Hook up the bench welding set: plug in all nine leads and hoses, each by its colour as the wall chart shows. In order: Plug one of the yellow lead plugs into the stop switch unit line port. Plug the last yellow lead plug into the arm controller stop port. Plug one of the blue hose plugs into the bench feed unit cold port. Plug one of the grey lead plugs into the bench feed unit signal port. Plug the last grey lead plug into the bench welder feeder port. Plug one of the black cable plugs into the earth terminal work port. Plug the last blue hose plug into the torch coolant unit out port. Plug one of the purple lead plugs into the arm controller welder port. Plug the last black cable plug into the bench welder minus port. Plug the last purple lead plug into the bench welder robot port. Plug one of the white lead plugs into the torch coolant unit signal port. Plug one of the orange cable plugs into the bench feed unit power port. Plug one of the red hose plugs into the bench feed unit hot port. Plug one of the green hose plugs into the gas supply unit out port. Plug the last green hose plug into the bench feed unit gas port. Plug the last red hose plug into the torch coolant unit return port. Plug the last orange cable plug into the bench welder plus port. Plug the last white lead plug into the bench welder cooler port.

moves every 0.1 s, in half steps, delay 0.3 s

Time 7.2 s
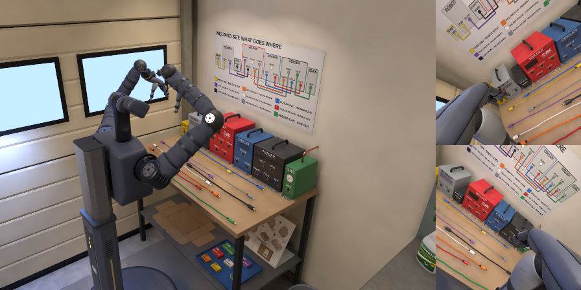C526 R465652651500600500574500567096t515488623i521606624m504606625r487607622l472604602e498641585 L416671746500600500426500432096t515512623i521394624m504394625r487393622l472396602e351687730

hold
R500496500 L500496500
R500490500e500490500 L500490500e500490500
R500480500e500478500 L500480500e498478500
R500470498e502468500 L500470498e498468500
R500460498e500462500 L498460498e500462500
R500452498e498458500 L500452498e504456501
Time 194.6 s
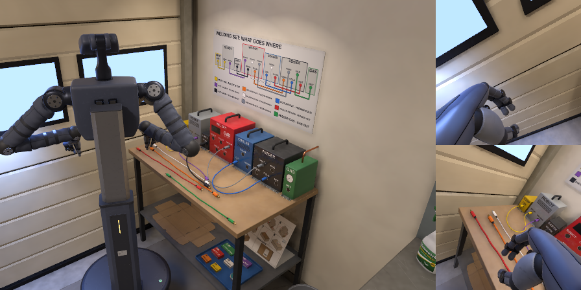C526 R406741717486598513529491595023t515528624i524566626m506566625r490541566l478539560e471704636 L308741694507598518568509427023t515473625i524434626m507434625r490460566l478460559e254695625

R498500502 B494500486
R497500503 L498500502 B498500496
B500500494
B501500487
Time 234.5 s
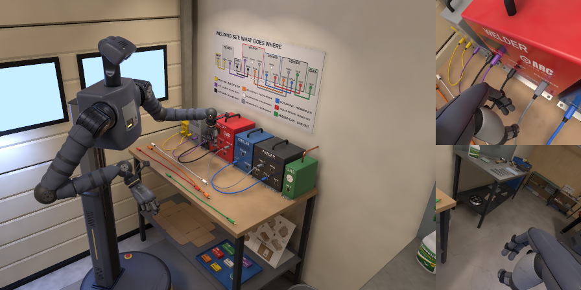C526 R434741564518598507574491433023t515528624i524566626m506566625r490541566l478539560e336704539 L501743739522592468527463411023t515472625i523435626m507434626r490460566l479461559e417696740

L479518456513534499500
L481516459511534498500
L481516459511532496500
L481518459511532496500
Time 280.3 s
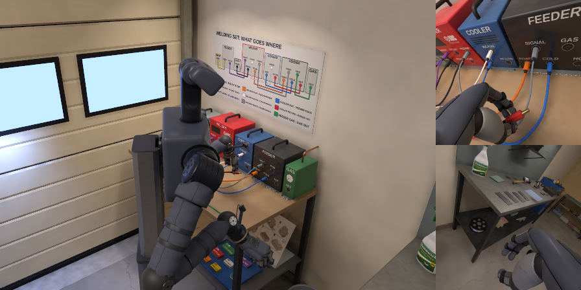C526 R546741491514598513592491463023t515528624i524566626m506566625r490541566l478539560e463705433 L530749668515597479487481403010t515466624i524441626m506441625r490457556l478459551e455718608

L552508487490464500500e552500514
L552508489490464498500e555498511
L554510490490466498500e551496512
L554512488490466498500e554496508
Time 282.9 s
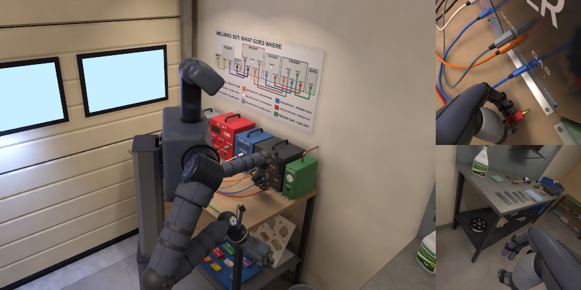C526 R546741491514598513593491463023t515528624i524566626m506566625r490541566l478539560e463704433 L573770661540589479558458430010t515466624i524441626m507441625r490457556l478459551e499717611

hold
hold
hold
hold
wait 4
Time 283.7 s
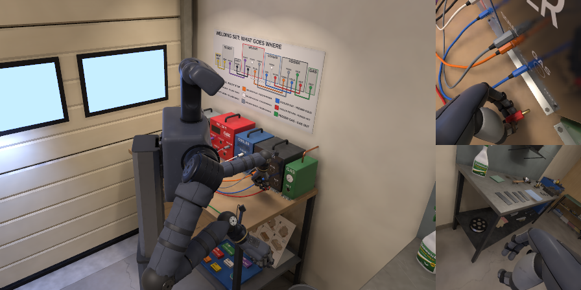C526 R546741491514598513593491463023t515528624i524566626m506566625r490541566l478539560e463704433 L573770661540589479558458430010t515466624i524441626m507441625r490457556l478459551e499717611

hold
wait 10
L517498516498494502500
L534496532497490503500
L536494533497494503500t503485495i498508496m499508496
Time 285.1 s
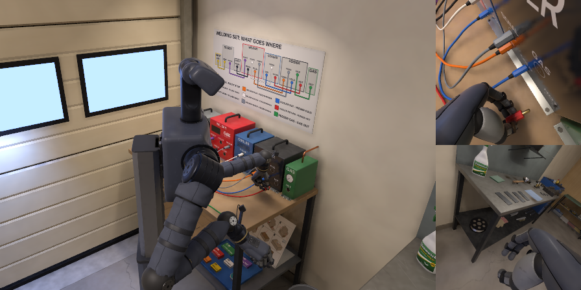C526 R546741491514598513593491463023t515528624i524566626m506566625r490541566l478539560e463704433 L573770661540589479558458430010t515466624i524441626m507441625r490457556l478459551e499717611

L525498524t503483494i497509496m499509496
L515498514t503485495i498508497m499508496
L508498508t503487496i499507498m500506497
L507498506
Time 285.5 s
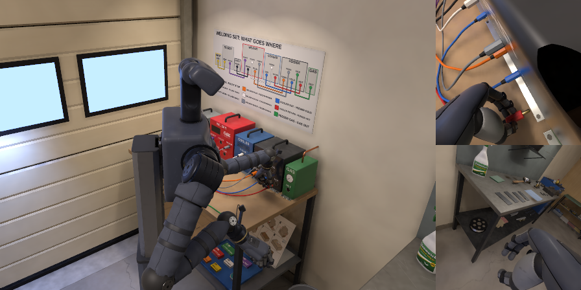C526 R547741491514598513593491463023t515528624i524566626m506566625r490541566l478539560e463704433 L579769667539590479562458434010t515466624i524442625m506441625r490457556l478459551e508712616

L509500506
L508500508
L508500508
Lt504485495i498508497m499508496
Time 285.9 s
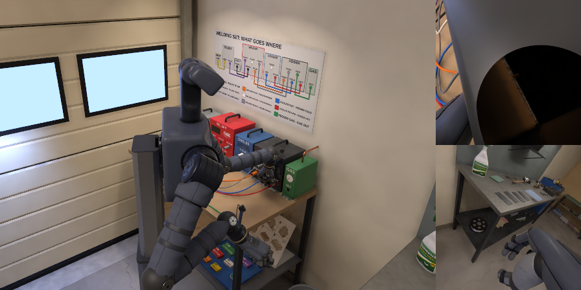C526 R546741491514598513593491463023t515528624i524566626m506566625r490541566l478539560e463704433 L581769669539590479562458434010t515466624i524441625m507441624r490457556l478459551e511711617

Lt505483494i498509497m499509496
L505498503t505481494m499510496
hold
L505498503t506477492i498511496m499512495
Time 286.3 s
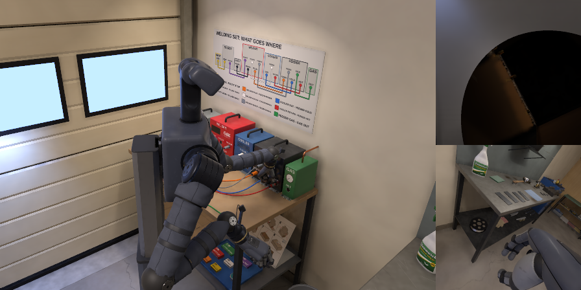C526 R546741491514598513593491463023t515528624i524566626m506566625r490541566l478539560e463704433 L582770669539590479562458434010t514466624i524442625m507440624r490457556l478459551e512710618

L507498504t508466483i497517492m499517491
L511498505t508465482i497518492m499518490
L515496507t508464482i496519492m498519490
L517496508
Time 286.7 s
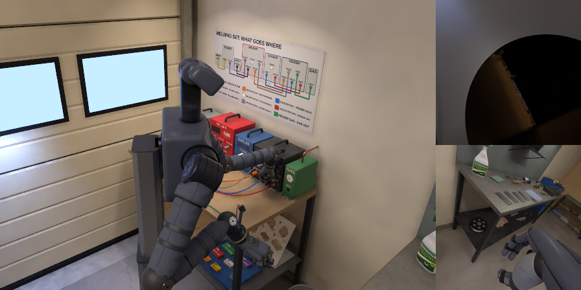C526 R546741491514598513593491463023t515528624i524566626m506566625r490541566l478539560e463704433 L582770669539590479562458434009t514465624i524442625m507441625r490457556l478459551e512710618

L517494506
L519496506
L522496509t510463481
L524496510
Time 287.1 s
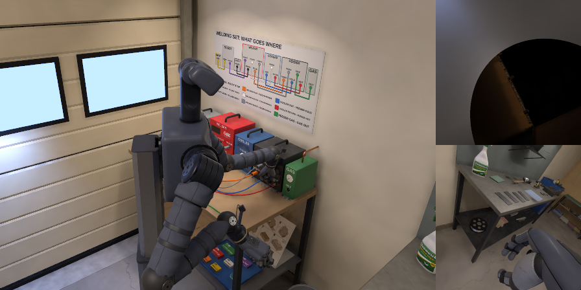C526 R546741491514598513593491463023t515528624i524566626m506566625r490541566l478539560e463704433 L583769670538590479562458434008t513465624i521442625m510442624r490457556l478459551e514708619

L524496510t508464481m496517492
L526496512
hold
hold
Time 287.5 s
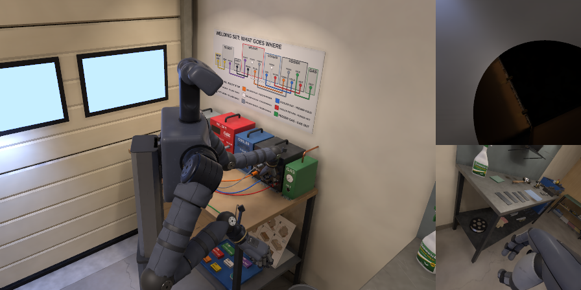C526 R546741491515598513593491463023t515528624i524566626m506566625r490541566l478539560e463704433 L584769671538590479563458434008t511465624i520442625m509441624r490457556l478459551e516707619

hold
L504498499t509467484i500519492m496516492
L491500494t508471487i501517493m496514493
L491502494500500498500t507474489i501515494m496513494
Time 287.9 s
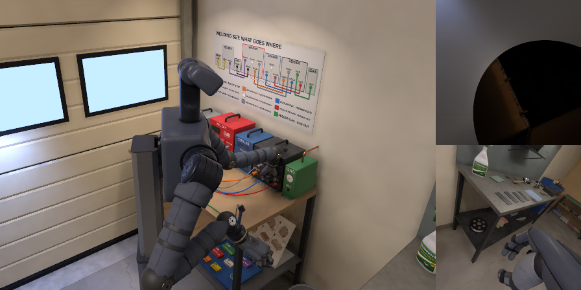C526 R546741491514598513593491463023t515528624i524566626m506566625r490541566l478539560e463704433 L585769672538590479563458434008t510464623i520442625m509441625r490457556l478459551e517706620

L493500494t505478491i500513495m497511495
L495500497t503483494i499510496m499509496
Lt501483494m500508496
R500500500 Lt500487495i498508497m500506497
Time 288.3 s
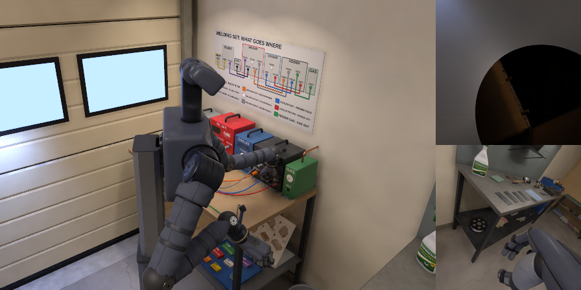C526 R547741491514598513592491463023t515528624i524566626m506566625r490541566l478539560e463704433 L584769671539590480562458434009t513465624i523442626m506441625r490457556l478459551e514708619

Lt500495498i499502499m499502499
Lt500500499i500499500m499499500
Lt500501500i500498500m499498500
Lt500502500i500497500m500497500
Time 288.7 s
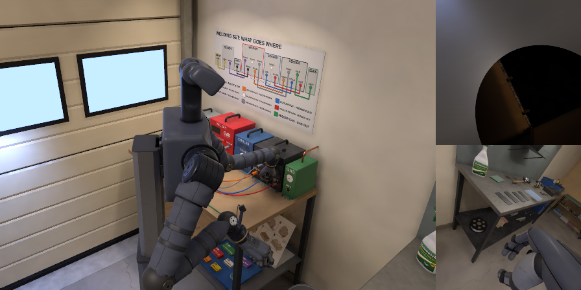C526 R547741491514598513592491463023t515528624i524566626m506566625r490541566l478539560e463705433 L584769671539590480562458434011t514467624i524442625m506440625r490457556l478459551e514709618

Lt500503500i500496500m500496500
L500500500t501505500i500494500m500496500r500502504l500500503
Lt501503500i500496500r500501504l500501503
Lm501499500r500502507l501502506
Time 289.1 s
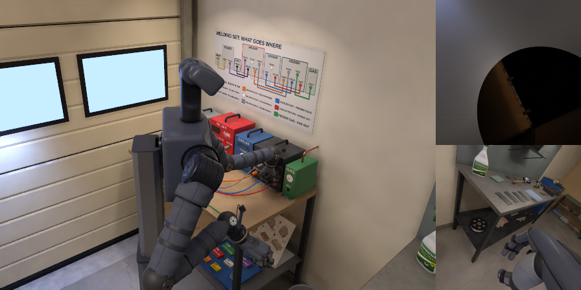C526 R546741491514598513593491463023t515528624i524566626m506566625r490541566l478539560e463705433 L583769671539590480562458434016t514469624i524439625m506438625r490457556l478459551e513709618

R498500498 L502500498r500500504l501501503
L500498498r500499503l500500503
L494488499r500500502l500500502
L484480498r500500502
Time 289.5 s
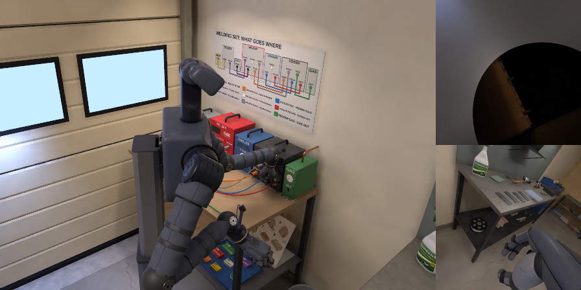C526 R546741491514598513593491463023t515528624i524566626m506566625r490541566l478539560e463704433 L583769671539590480562458434023t515472624i524434625m506435625r490459562l478460557e513709618

L469474493
L457470482r500501501l501500501
L442474466
R500500500 L436482459r500501501
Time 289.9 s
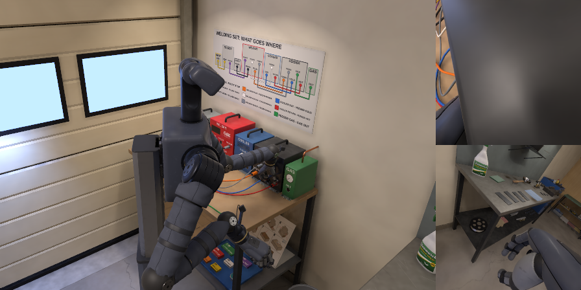C526 R546741491514598513593491463023t515528624i524566626m506566625r490541566l478539560e463704433 L581766670539590480562458434023t515472624i524434625m507435625r490459564l478460558e512710618

L458492470
hold
hold
hold
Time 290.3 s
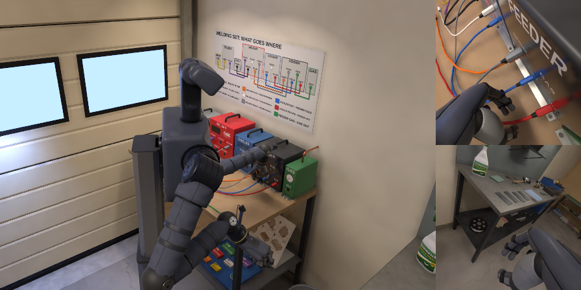C526 R546741491514598513592491463023t515528624i524566626m506566625r490541566l478539560e463704433 L568761663540590480562458434023t515472624i524434625m507435625r490460566l479460559e498717612

L486500482503514503500
L467500464507530504500e442514493
L458500458509536504500
R498498500 L460498460510536502500
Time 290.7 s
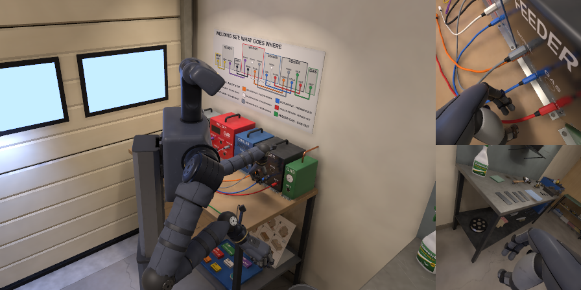C526 R547741491514598513593491463023t515528624i524566626m506566625r490541566l478539560e463704433 L567761662537590479560459431023t515472624i524434625m507435625r490460566l479460559e496718611

L462500459508534502500
L464502459508534502500
L464500459510534502500
L462500459510536502500
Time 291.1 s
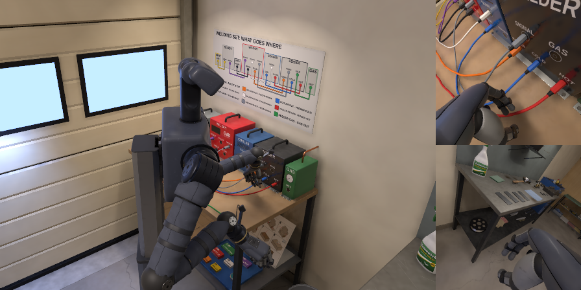C526 R546741491514598513593491463023t515528624i524566626m506566625r490541566l478539560e463704433 L558761652529593477540466415023t515472624i524434625m507435625r490460566l479460559e481721609

L460500458508536500500
L460500458509534498500
L462500459509534498500e425484503
L462500460509534498500
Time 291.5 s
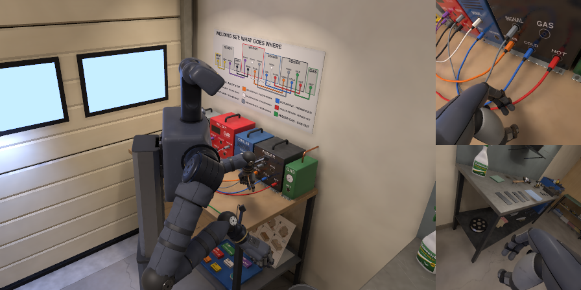C526 R546741491514598513593491463023t515528624i524566626m506566625r490541566l478539560e463704433 L550762643522595477515473405023t515472624i524434625m507435625r490460566l479460559e466721607

L462500459509534498500
L460500458509534498500
L460500458509536496500
L462500459507536495500
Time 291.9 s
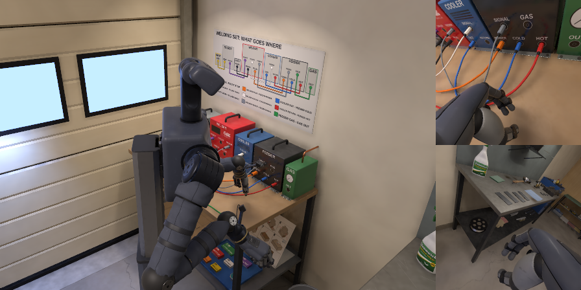C526 R546741491514598513593491463023t515528624i524566626m506566625r490541566l478539560e463704433 L541761634517596478490480403023t515472624i524434625m507435625r490460566l479460559e449717607

L462500460507534495500
L462500460508534494500e435456514
L460500458506534493500e439452517
L460500458506534493500e443450516
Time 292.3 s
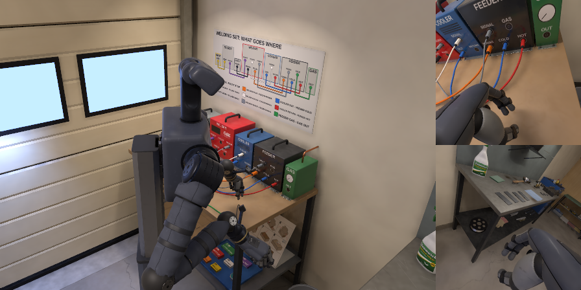C526 R546741491514598513593491463023t515528624i524566626m506566625r490541566l478539560e463704433 L532761625515597480463487408023t515472624i524434625m507435625r490460566l479460559e434709608

L462502460506534493500
L462502460506534493500
L462500460506534491500
L463500463504532491500
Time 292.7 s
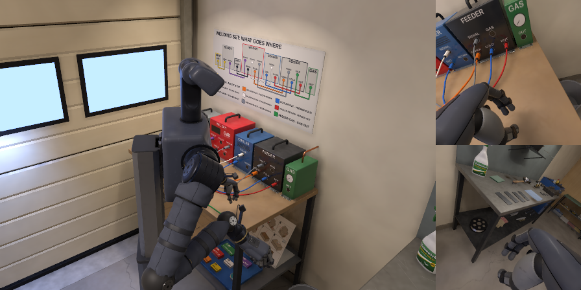C526 R546741491514598513593491463023t515528624i524566626m506566625r490541566l478539560e463704433 L523762616515597482440494420023t515472624i524434625m507435625r490460566l479460559e422698612

L477500476501520494500
hold
hold
L502500500500500502500
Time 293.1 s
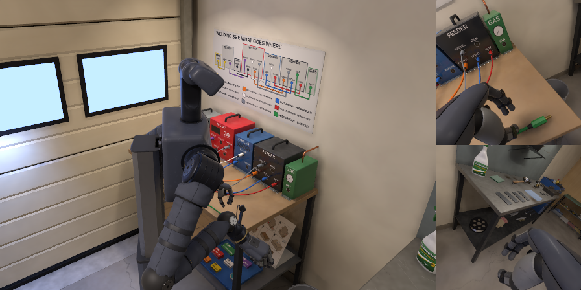C526 R546741491514598513593491463023t515528624i524566626m506566625r490541566l478539560e463704433 L516762609516597482424500435023t515472624i524434625m507435625r490460566l479460559e415690613

L500500500
hold
hold
hold
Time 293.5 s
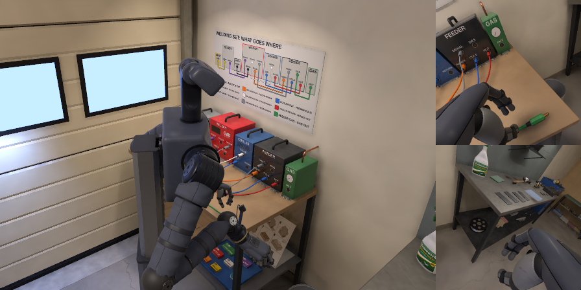C526 R546741491514598513593491463023t515528624i524566626m506566625r490541566l478539560e463704433 L516761608515597481424500436023t515472624i524434625m507435625r490460566l479460559e414689614

hold
hold
L498500500
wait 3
L525524473510498509500
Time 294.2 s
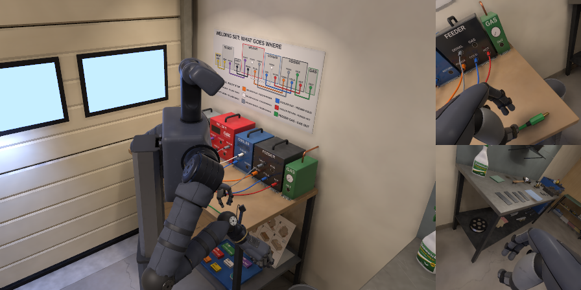C526 R546741491514598513593491463023t515528624i524566626m506566625r490541566l478539560e463704433 L516762608515597481424500436023t515472624i524434625m507435625r490460566l479460559e414689614

L545546449517496514500
L539558456514496511500e549570439
L518562477
L504554493
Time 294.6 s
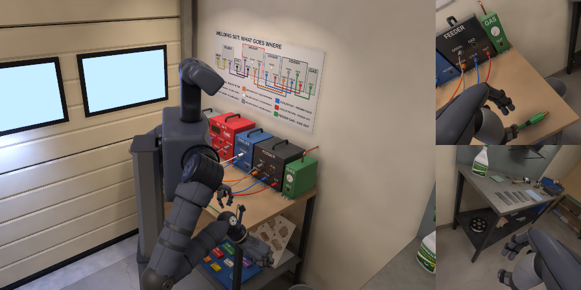C526 R546741491514598513592491463023t515528624i524566626m506566625r490541566l478539560e463705433 L519765605512598486424500435023t515472624i524434625m507435625r490460566l479460559e420698606

L498540502
L498522502500500500500
hold
hold
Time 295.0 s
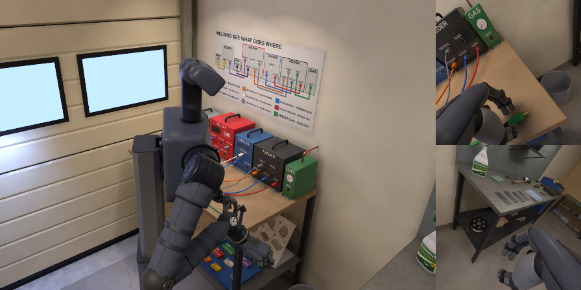C526 R546741491514598513593491463023t515528624i524566626m506566625r490541566l478539560e463704433 L523777600508599491425500434023t515472624i524434625m507435625r490460566l479460559e424704600

Lm500498502
Lt500497501i500505500m500502502
Lm500503501
L498504500t500496500i500506500m500504501
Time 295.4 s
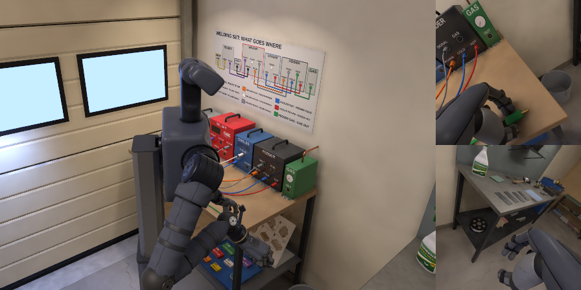C526 R546741491514598513593491463023t515528624i524566626m506566625r490541566l478539560e463704433 L523779601508599491425501434023t515472624i524434625m506436624r490460566l479460559e425704600

Lt500494500i500506500m500504501
Lt500494500i500506500m500504501
Lt500500499i500501500m500504501
Lt501494498i499504498m500501499
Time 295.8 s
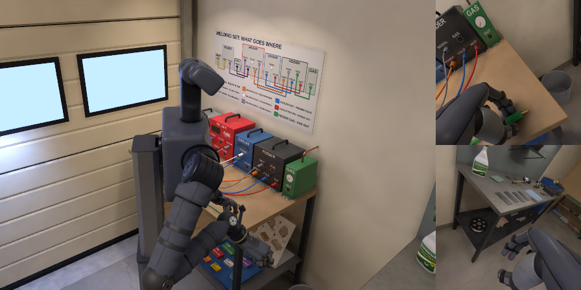C526 R546741491514598513593491463023t515528624i524566626m506566625r490541566l478539560e463704433 L523778601509599491425501434015t515469625i524440626m506439625r490460566l479460559e425704600

Lt501486496i498507498m499504498r500500498l500500499
Lt502479493i498510496m499507496r500500497l500500497
Lt503478492i498511496m499508497r500500497
Lr500500497l501500498
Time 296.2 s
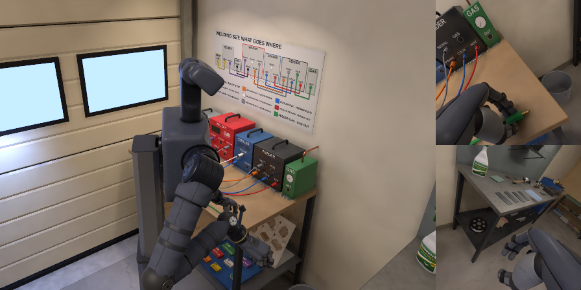C526 R546741491514598513593491463023t515528624i524566626m506566625r490541566l478539560e463704433 L523778601509599491425501434012t515469625i524442626m507441625r490460566l479460559e425704600

Lr500500497l501499498
Ll501499498
Lr500500497l500500498
Ll500500498
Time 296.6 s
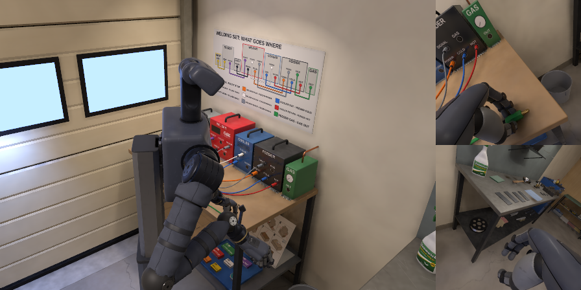C526 R546741491514598513593491463023t515528624i524566626m506566625r490541566l478539560e463704433 L523779601508599491425500434009t515466624i524442626m506441624r490460562l479460556e425704600

L498500500r500499497l500500498
L498484502
L501462504t502480493l500499498
L519440517500504500500
L536430531500508500500r500499499e519500562
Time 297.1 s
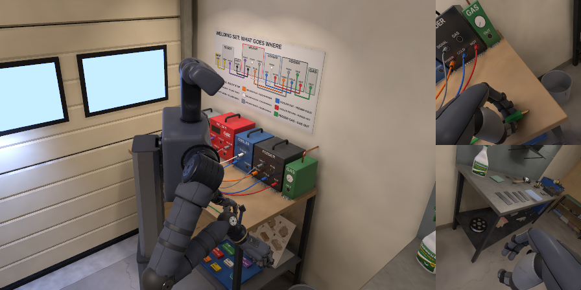C526 R546741491514598513593491463023t515528624i524566626m506566625r490541566l478539560e463704433 L523778600508599491425500434009t515466624i524442626m506441625r490459558l479460553e424704600

L555434546500510500500e541506581
L569444557500512500500
L575450565500514500500t503480493m500509496r499498499
L575452565500514502500
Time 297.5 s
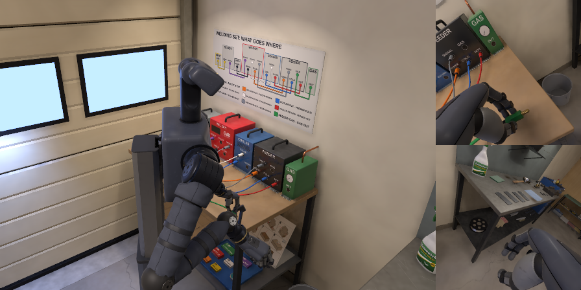C526 R546741491514598513592491463023t515528624i524566626m506566625r490541566l478539560e463704433 L528765605508599491423500436009t514466624i524442626m506441625r490458557l478459551e428704612

L577456565
L578460563498498502500
L572470553495484505500e582516529
L563478545494472507500e583526507
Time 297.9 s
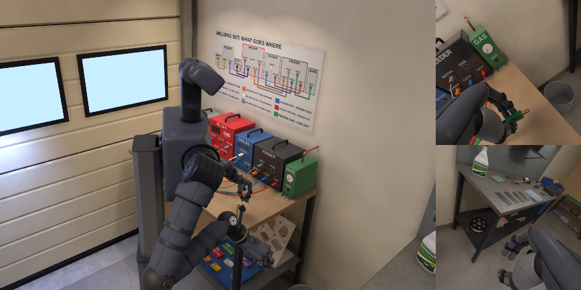C526 R546741491514598513593491463023t515528624i524566626m506566625r490541566l478539560e463704433 L542755617507599490417500444009t514466624i524442626m506441625r490457556l478459551e440704626

L548488532494466507500e573530488
L532496520494464507500
L522502511492462506500
L517506508492462506500
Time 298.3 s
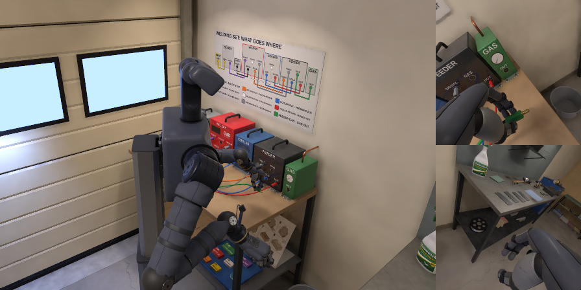C526 R546741491514598513593491463023t515528624i524566626m506566625r490541566l478539560e463704433 L558749629504599487424495435009t514466624i524442626m506441625r489457556l478459551e457708633

L513508505493464505500
L512508503493464505500
L510510500493464505500
L508510500493464505500
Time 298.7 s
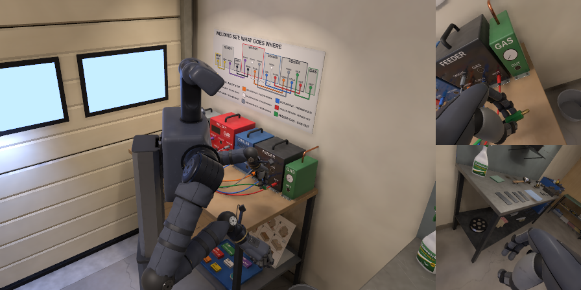C526 R546741491514598513592491463023t515528624i524566626m506566625r490541566l478539560e463704433 L564749633504598482449486415009t514466624i524442626m506441625r489457556l478459551e471715625

L506510499493464503500
L508512502493464503500
L508514502491464502500
L510512502492464500500
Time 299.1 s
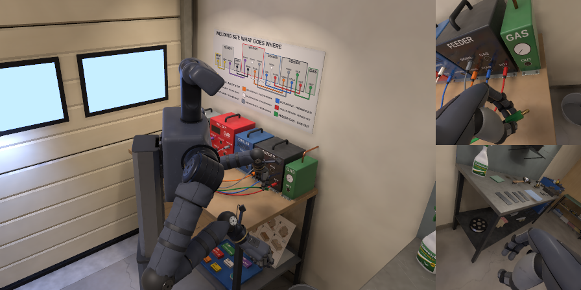C526 R546741491514598513592491463023t515528624i524566626m506566625r490541566l478539560e463704433 L567751633507597477474480406009t514466624i524442626m506441625r489457556l478459551e478718618

L512514503492464500500e530504478
L513514505492464500500e531502480
L513516507492464500500e532502479
L517518508492464498500e533500481
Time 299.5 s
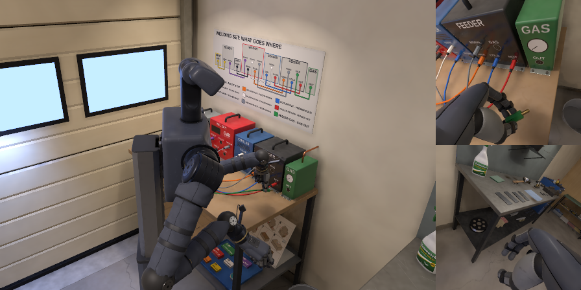C526 R546741491514598513592491463023t515528624i524566626m506566625r490541566l478539560e463704433 L569754633513596474501473404009t514466624i524442626m506441625r489457556l478459551e485720612

L522520513492462498500e533494499
L525522516492462498500e536490506
L533528524493464496500e543490502
L542534530491464496500e550486507
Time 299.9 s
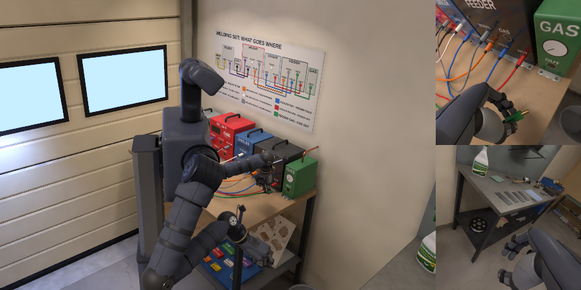C526 R546741491514598513592491463023t515528624i524566626m506566625r490541566l478539560e463704433 L573758635521594472527467410009t514466624i524442626m506441625r489457556l478459551e492720609

L549536538493464496500e555478519
L548534540495468495500e556474515
L530522523497480495500
L509506506
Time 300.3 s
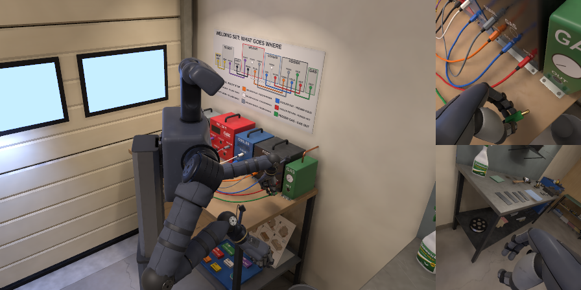C526 R546741491514598513592491463023t515528624i524566626m506566625r490541566l478539560e463704433 L581765640531591473550460423009t514466624i524442626m506441625r489457556l478459551e503716611

hold
hold
hold
hold
